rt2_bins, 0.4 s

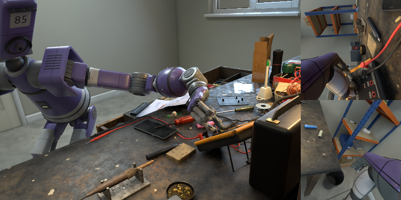R 521 16 104, 0 0 -100, 100 0 0, 96, tips 15 -12 123, 21 106 124, 4 106 125, -13 107 122. L 402 776 81, 61 64 -47, -79 56 -27, 13, tips 14 -26 125, 16 -65 126, 6 -44 74, -10 -40 66. Camera 1017 722 421, -91 -19 -37, -16 98 -9

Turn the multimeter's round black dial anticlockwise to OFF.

0 128 128 128 128 128 128 0 128 128 128 128 128 128 128 128 128 128 128 128 129 128 127 106 118 162 232 129 125 128 129 131 127 128 128 127 128 128 127
